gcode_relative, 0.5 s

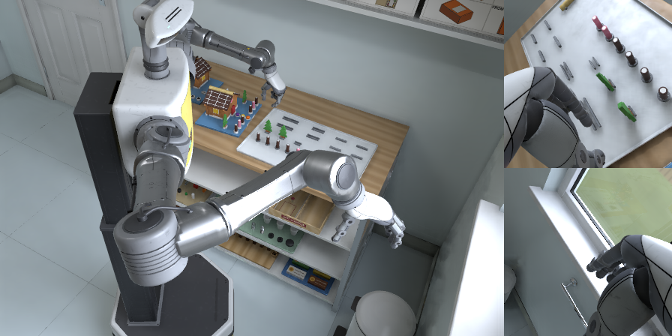R 544 -443 496, 0 0 -100, 100 0 0, 104, tips 9 -10 133, 25 112 135, 7 113 135, -11 113 131. L 416 560 141, -23 22 -95, -81 49 31, 19, tips 15 -26 134, 16 -75 135, 7 -47 80, -11 -44 71. Base. Camera 251 -1039 1265, 5 72 -69, 100 -3 4

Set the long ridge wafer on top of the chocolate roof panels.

T1 G91 G1 X0.1 Y-0.3 Z-0.1
T2 G91 G1 X82.2 Y-86.2 Z-17.0 A-3.1 B-3.4 C0.2 S18.9
